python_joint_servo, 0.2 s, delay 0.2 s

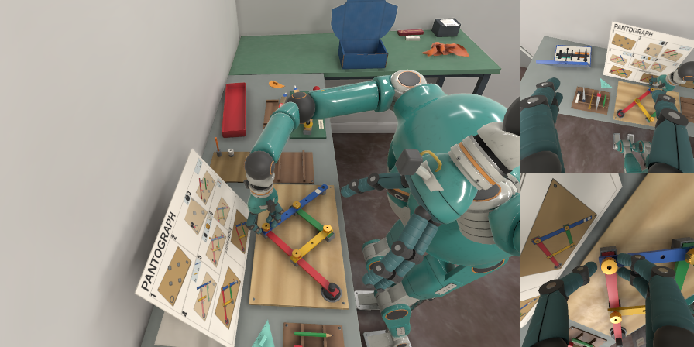R joints 109 23 -69 71 86 -94 -145, 527 63 56, -1 -1 -100, -81 -58 1, 29, tips 0 -23 146, 12 22 146, -12 23 147. L joints 89 132 -19 116 -60 82 -55, 378 376 435, 68 -2 -74, 3 -100 6, 126, tips 0 75 145, 12 -74 147, -12 -74 147. Torso joints 408. Base. Camera 505 652 809, 3 -73 -68, -100 2 -6
right.servo_j([1.906, 0.404, -1.206, 1.237, 1.493, -1.635, -2.533])
right.gripper.move(0.029)
right.move_thumb(0.000, -0.023, 0.146)
right.move_index(0.012, 0.022, 0.146)
right.move_middle(-0.012, 0.023, 0.147)
left.servo_j([1.561, 2.303, -0.333, 2.024, -1.040, 1.435, -0.967])
left.gripper.move(0.126)
left.move_thumb(0.000, 0.075, 0.145)
left.move_index(0.012, -0.074, 0.147)
left.move_middle(-0.012, -0.074, 0.147)
torso.move(0.408)
base.move(0.000, 0.000, 0.000)

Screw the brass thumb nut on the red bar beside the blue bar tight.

right.servo_j([1.906, 0.401, -1.206, 1.237, 1.490, -1.638, -2.782])
right.gripper.move(0.016)
right.move_thumb(0.000, -0.016, 0.146)
right.move_index(0.012, 0.016, 0.147)
right.move_middle(-0.012, 0.015, 0.147)
